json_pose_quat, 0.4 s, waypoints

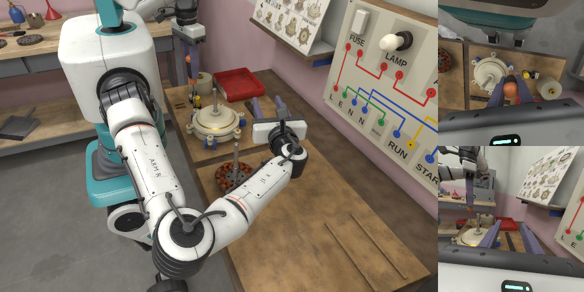R 425 -175 209, 28 96 -6, 96 -28 1, 55. L 276 80 211, 0 0 -100, -27 96 -1, 29. Base. Camera 67 -761 649, 25 70 -67, 94 -35 -2
{"right": {"position": [0.425, -0.175, 0.209], "rotation": [0.407, -0.581, -0.438, -0.552], "gripper": 0.055}, "left": {"position": [0.276, 0.080, 0.211], "rotation": [0.002, -0.138, 0.990, -0.003], "gripper": 0.029}, "base": [0.000, 0.000, 0.000]}

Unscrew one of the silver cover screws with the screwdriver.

{"left": {"position": [0.276, 0.080, 0.209], "rotation": [0.001, 0.293, 0.956, -0.001], "gripper": 0.000}}
